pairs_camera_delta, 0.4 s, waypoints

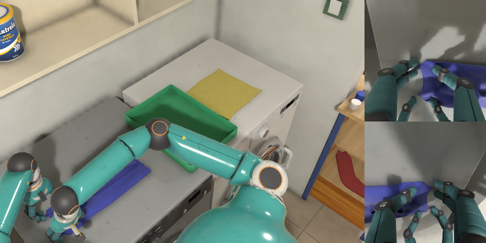R -353 331 1048, -26 57 78, -67 48 -57, 34, tips 0 -26 145, 12 25 147, -12 25 147. L -428 283 1097, 2 70 71, 67 -53 51, 28, tips 0 23 145, 12 -22 147, -12 -23 147. Base. Camera 1003, -1 -69 -72

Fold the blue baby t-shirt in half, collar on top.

R: position x=+1 y=+2 z=+4 rotation rx=+0.0 ry=+1.1 rz=-1.1 grip=-9 thumb thumb_x=+0 thumb_y=+4 thumb_z=+0 index index_x=+0 index_y=-5 index_z=-1 middle middle_x=+0 middle_y=-5 middle_z=-1 | L: position x=+1 y=+2 z=+3 rotation rx=-0.5 ry=-0.3 rz=+0.3 grip=-9 thumb thumb_x=+0 thumb_y=-4 thumb_z=+0 index index_x=+0 index_y=+5 index_z=-1 middle middle_x=+0 middle_y=+5 middle_z=-1 | base forward=+0 left=+0 turn_left=+0.0
